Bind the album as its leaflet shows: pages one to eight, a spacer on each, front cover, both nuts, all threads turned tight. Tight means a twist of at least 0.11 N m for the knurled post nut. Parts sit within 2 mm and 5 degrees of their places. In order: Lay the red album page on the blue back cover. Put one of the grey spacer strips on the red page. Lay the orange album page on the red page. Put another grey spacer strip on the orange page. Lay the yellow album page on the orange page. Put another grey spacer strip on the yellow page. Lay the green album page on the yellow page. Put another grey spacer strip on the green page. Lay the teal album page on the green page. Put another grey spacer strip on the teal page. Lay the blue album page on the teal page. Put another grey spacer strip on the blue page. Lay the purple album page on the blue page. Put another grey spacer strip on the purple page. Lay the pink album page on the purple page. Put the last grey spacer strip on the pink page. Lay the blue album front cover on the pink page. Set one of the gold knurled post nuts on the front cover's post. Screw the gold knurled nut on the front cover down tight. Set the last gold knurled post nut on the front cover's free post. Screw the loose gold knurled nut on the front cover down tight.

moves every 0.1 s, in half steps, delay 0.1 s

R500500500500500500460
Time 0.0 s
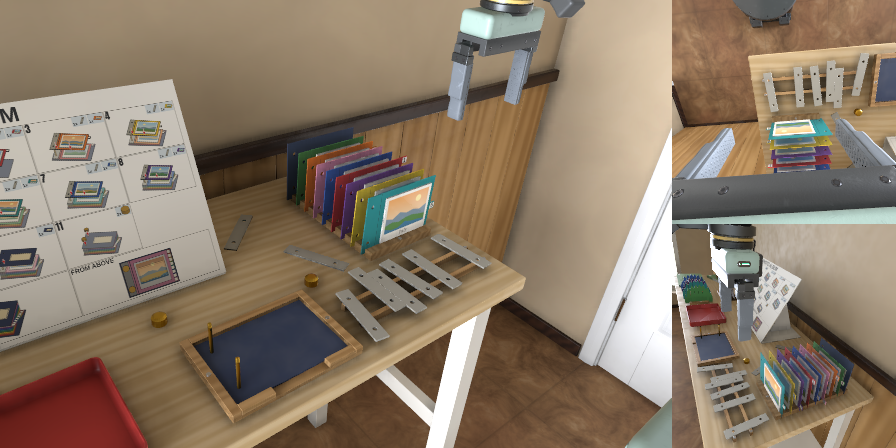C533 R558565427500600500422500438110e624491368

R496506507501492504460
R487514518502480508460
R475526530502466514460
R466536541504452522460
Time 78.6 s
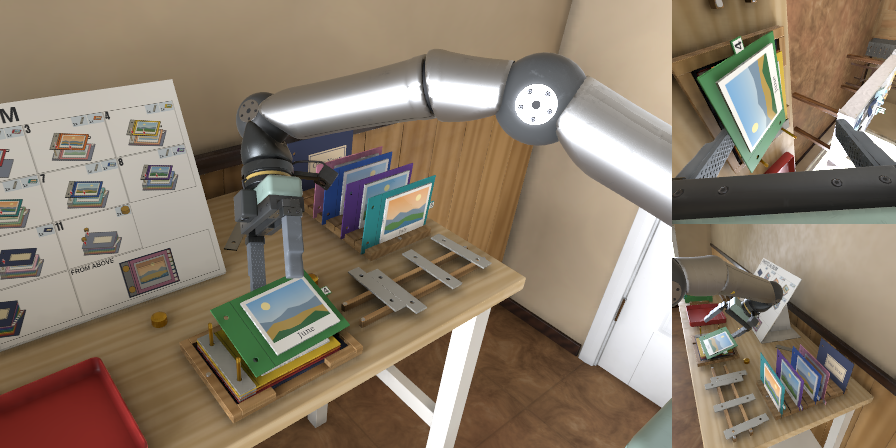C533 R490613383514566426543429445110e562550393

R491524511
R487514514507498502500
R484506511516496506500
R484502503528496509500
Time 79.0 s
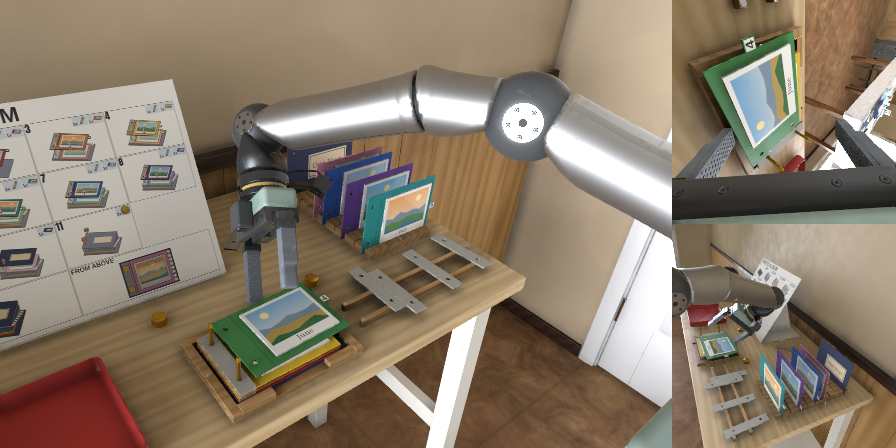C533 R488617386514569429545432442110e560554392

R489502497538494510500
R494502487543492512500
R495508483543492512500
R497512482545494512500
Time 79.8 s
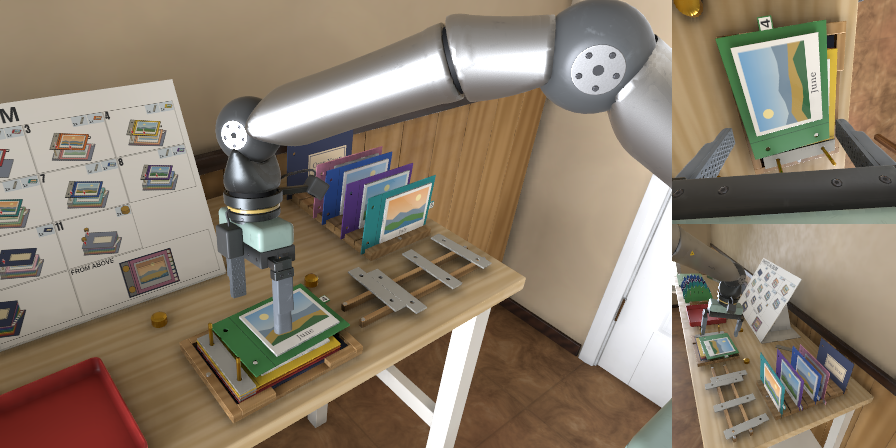C533 R486621380504599484559485421110e565528367

R500508487525496507500
R500504494514498504500
hold
hold
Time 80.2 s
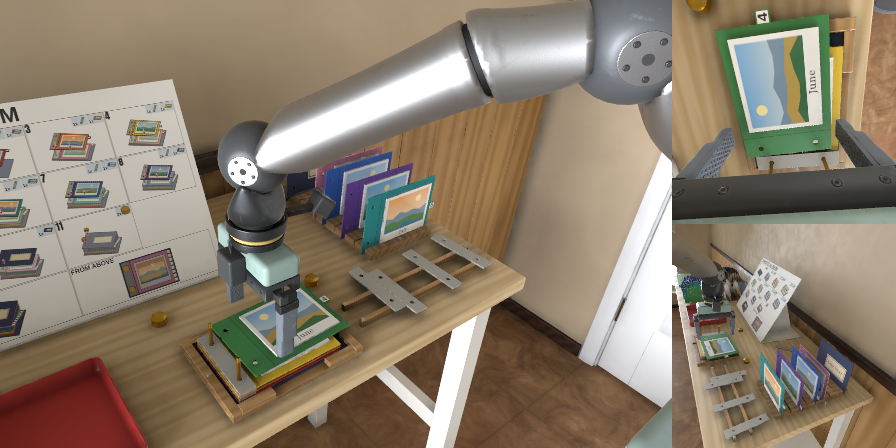C533 R486622377500600500562500421110e566525361

hold
R502512501500496500487
R505524503500492500500
R504524501
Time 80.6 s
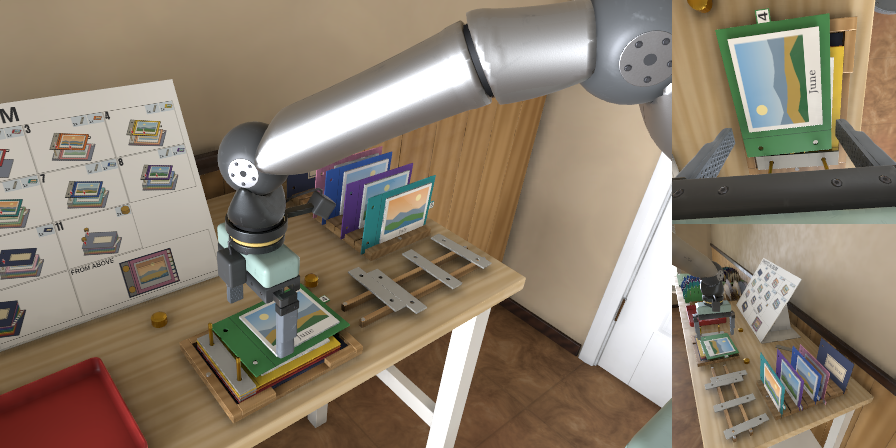C533 R486624378500600500563500423097e565526361

R502514499
R500506500500498500500
R500502500
hold
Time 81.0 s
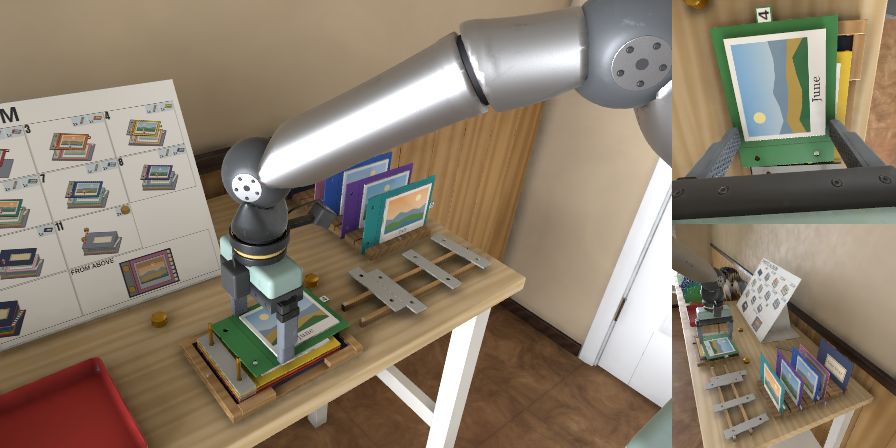C533 R486627378500600500565500424097e565526361

hold
R500500500500500500460
R500500500500500500460
R500500500500500500460
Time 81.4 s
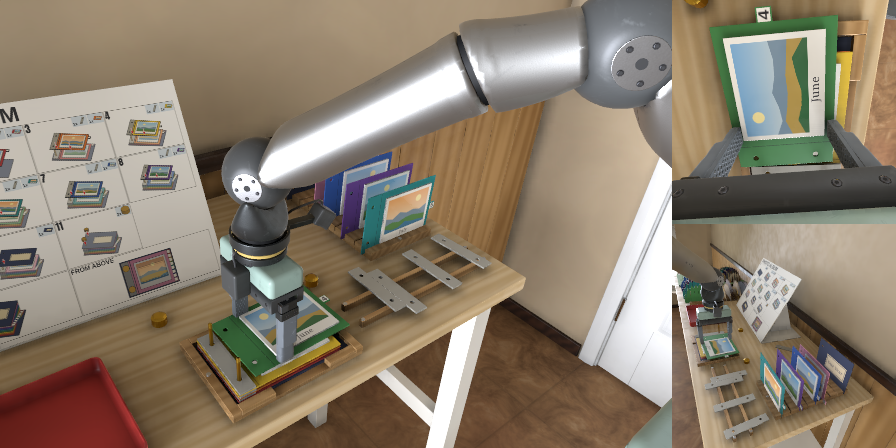C533 R487627378500600500565500424087e565526361

R500500500500500500490
R500488500500500500490
R500466500500500500490
R496444493504502499500
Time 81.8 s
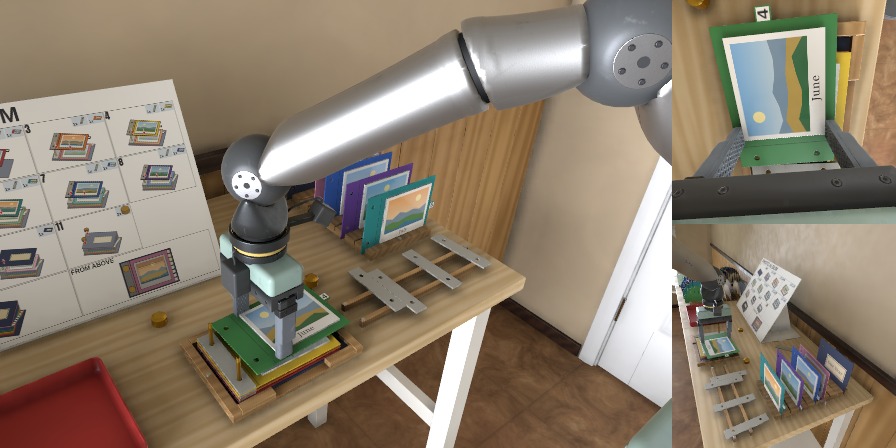C533 R486624378500600500565500424087e566525361

R489432478512506497500
R485450469518506497500
R485488471520506496500
R490512480514504498500e487514462
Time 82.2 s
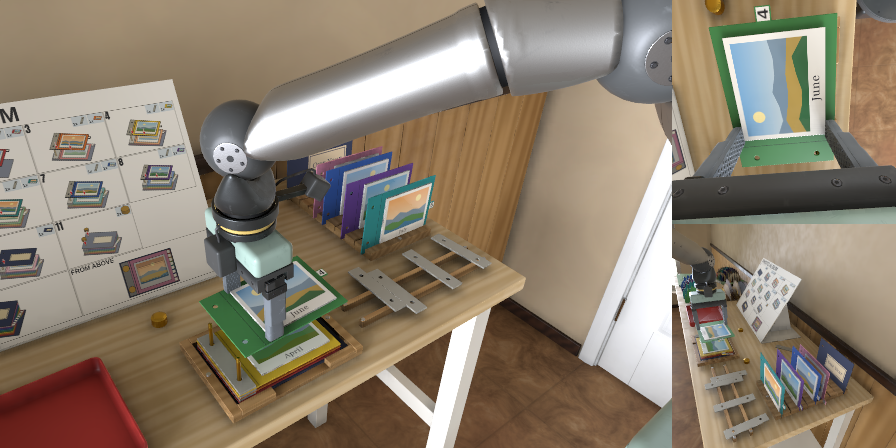C533 R484614372502599511562508422087e566524353

R495510491
hold
R500500500
R499500498
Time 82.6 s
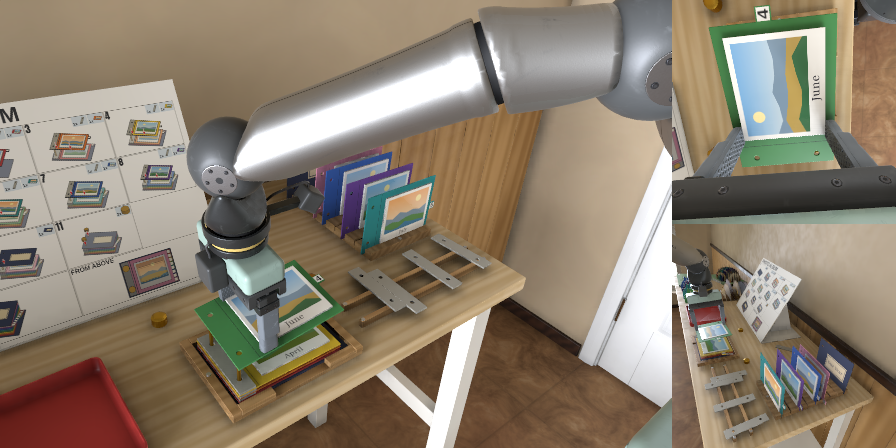C533 R483615371502599514561510422087e565525351

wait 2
R499506498
R498512499500502500500
R498514499
R500512500
